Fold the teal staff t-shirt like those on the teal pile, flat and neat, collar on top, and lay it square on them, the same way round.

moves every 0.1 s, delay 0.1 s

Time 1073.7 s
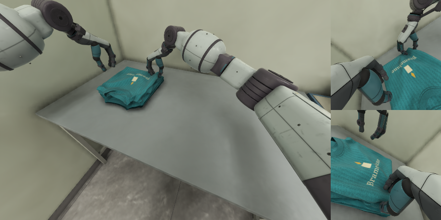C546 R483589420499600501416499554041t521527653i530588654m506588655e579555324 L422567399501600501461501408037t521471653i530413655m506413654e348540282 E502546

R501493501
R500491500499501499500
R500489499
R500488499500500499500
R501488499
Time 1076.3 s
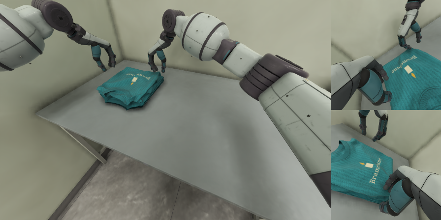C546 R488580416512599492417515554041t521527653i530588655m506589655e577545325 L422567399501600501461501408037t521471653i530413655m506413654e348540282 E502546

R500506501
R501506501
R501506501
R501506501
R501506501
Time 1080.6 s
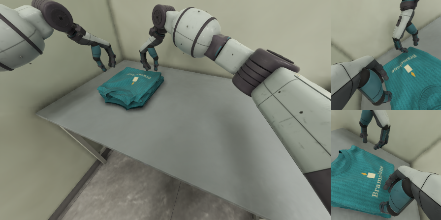C546 R477576413512599492417515553040t521527653i530588655m506588655e571542326 L422567399501600501461501408037t521471653i530413655m506413654e348540282 E502546

R497500499
R495501499
R494502499
R494502499
R494501499500500501500
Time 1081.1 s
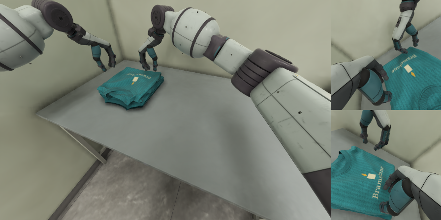C546 R476577413512599492417515553040t521527653i530588655m506588655e569542327 L422567399501600501461501408037t521471653i530413655m506413654e348540282 E502546

R494501499
R495502499
R495502499
R495502499
R494502499
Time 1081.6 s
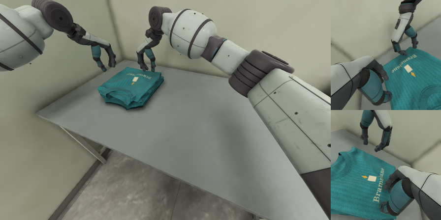C546 R473577412511599492417514553040t521527653i530588655m506588655e568543327 L422567399501600501461501408037t521471653i530413655m506413654e348540282 E502546

R494503499
R494503499
R495503499
R495503499
R496504499
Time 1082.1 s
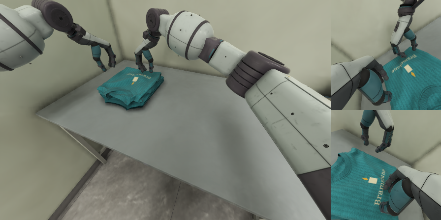C546 R470579412511599492417514553040t521527653i530588655m506588655e566544327 L422567399501600501461501408037t521471653i530413655m506413654e348540282 E502546

R496504499
R497505499
R498505499
R499506499
R499506499
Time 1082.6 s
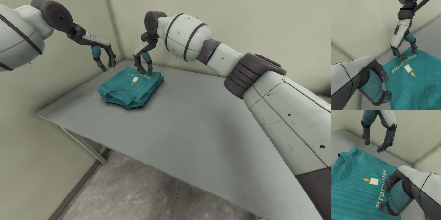C546 R468581411511599492417514553040t521527653i530588655m506588655e565545327 L422567399501600501461501408037t521471653i530413655m506413654e348540282 E502546

R499507499
R499506500
R500506500
R500506500
R500507499
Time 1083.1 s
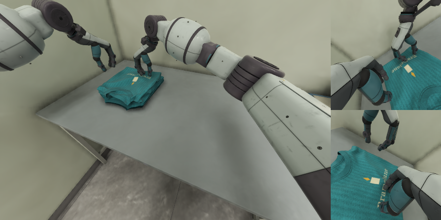C546 R468584411511599492417514553040t521527653i530588655m506588655e565547327 L422567399501600501461501408037t521471653i530413655m506413654e348540282 E502546

R499506500
R500506500e502500500
R500506500
R500506500
R499506500
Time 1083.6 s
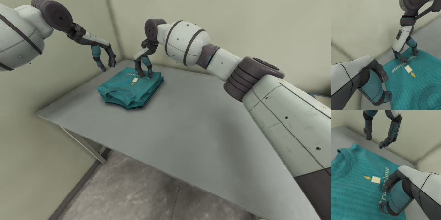C546 R468587411511599492417514553040t521527653i530588655m506588655e566548327 L422567399501600501461501408037t521471653i530413655m506413654e348540282 E502546

Ri499500500
hold
Rm500501500
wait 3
R500498500 L500500498499500500500
R500495500i501501501 L500500495
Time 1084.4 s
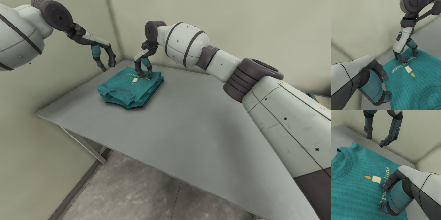C546 R468588411511599492417514553040t521527653i529588654m506588654e566548327 L422567399501600501461501408037t521471653i530413655m506413654e348540282 E502546

R500493500 L500500494499500501500e498496497
R500493499 L499501493e498496497
R500492499 L500501492e497497496
R500492500i500500499 L499502492499501500500
R500492500i500499499 L499501492
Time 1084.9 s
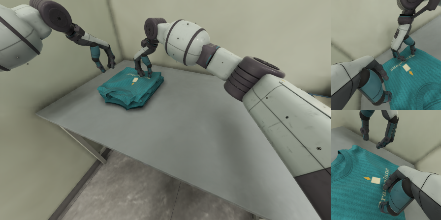C546 R468584410511599492417514553041t521527653i530589655m506589654e566547327 L422568395500600499461499408037t521471653i530413655m506413654e346539280 E502546

R499492500501500499500 L499501491498500501500
R500492499 L500502488498500501500
R499492498 L500502488
R500492497500502500500 L499503487499501500500
R499493494500505500500 L500503486498501501500
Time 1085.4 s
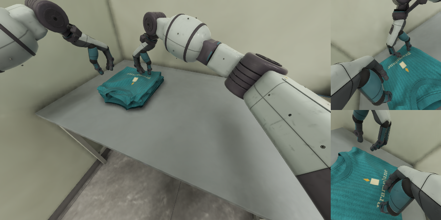C546 R468581410512599493417514554041t521527653i530588654m506589654e565545327 L421568391499600497461497408037t521471653i530413655m506413654e345539278 E502546

R499493486500509500500 L499504484497502501500
R499493475500511500500e520495497 L499504483
R499493465500512500500e525494496 L499505481498502501500
R499493458500512500500 L499505480497502501500
R498496454499512500500 L499506481497502501500
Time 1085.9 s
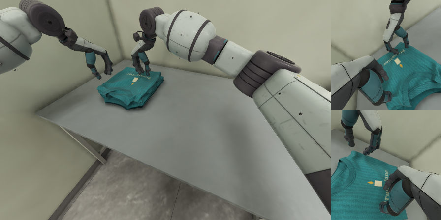C546 R467577398510599491427513567041t521527653i530588654m506589654e576543325 L421571381497600494458493410037t521471653i530413655m506413654e342539272 E502546

R498497455499512500500 L499506483497502501500
R496498460499512500500 L500506485
R497500466499511500500e509496498 L500506487498501501500
R496501470499509500500 L500506489498501501500
R496501472499508500500 L500506490
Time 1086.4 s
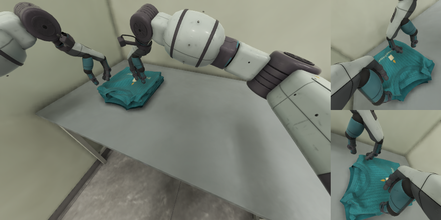C546 R465575378508599489443513581041t521527653i530588654m506589654e583542324 L420574373495599490456489411037t521471653i530413655m506413654e339540268 E502546

R496502475499507500500 L500506491
R496503476500507499500 L499505492499500500500
R497503478500507499500 L499505493
R496503480500506500500 L500504494499501501500
R497504482499506500500e499499500 L500504495499501501500
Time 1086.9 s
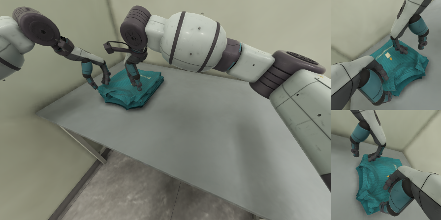C546 R464576366507599489453513587041t521527653i530588654m506589654e583542324 L420576369494599489455488411037t521471653i530413655m506413654e338540266 E502546

R497505483499505500500e499498500 L501504496
R497504484500505500500 L500504496499500500500
R496505485500505500500 L500504496
R497503490
hold
